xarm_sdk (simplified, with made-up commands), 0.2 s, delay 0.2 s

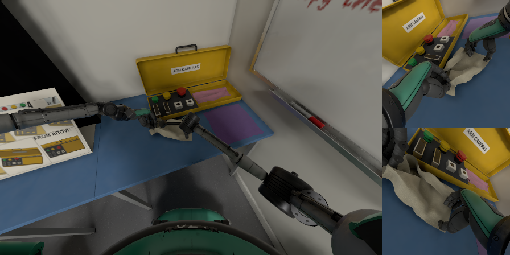R 517 22 776, 0 0 -100, 100 1 0, 46, tips 15 16 124, 21 77 125, 4 77 125, -13 78 122, -28 80 110. L 517 191 816, -14 -28 -95, -89 46 0, 0, tips 17 -46 121, 21 -59 125, 4 -48 126, -13 -47 122, -27 -49 110. Base. Head 0 46. Camera 123 0 1313, 62 0 -79, 0 -100 0
right.set_servo_cartesian([516.6, 22.2, 775.6, -179.7, -0.2, 90.4])
right.set_gripper_position(409)
right.move_thumb(14.8, 16.1, 124.2)
right.move_index(21.1, 77.3, 125.0)
right.move_middle(3.6, 77.4, 125.3)
right.move_ring(-12.8, 78.4, 121.9)
right.move_little(-27.7, 80.5, 109.5)
left.set_servo_cartesian([516.7, 191.5, 816.5, -179.9, -18.0, -117.3])
left.set_gripper_position(0)
left.move_thumb(17.1, -45.7, 121.0)
left.move_index(20.6, -58.8, 124.9)
left.move_middle(4.5, -48.1, 126.2)
left.move_ring(-12.8, -47.1, 121.7)
left.move_little(-27.3, -49.4, 109.6)
base.move(0.0, 0.0, 0.0)
head.move(0.0, 45.9)

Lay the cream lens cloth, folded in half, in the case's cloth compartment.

right.set_servo_cartesian([516.8, 21.3, 771.3, -179.8, -0.2, 90.3])
right.move_thumb(14.9, 15.4, 124.2)
right.move_index(21.1, 77.8, 125.0)
right.move_middle(4.6, 78.0, 124.9)
right.move_ring(-12.8, 78.9, 121.9)
right.move_little(-27.6, 81.0, 109.5)
left.set_servo_cartesian([517.1, 191.0, 816.5, -179.9, -18.0, -117.3])
left.move_thumb(17.6, -57.9, 115.5)
left.move_index(20.0, -47.6, 120.8)
left.move_middle(4.9, -40.8, 122.2)
left.move_ring(-12.8, -47.4, 121.7)
left.move_little(-27.3, -49.3, 109.6)
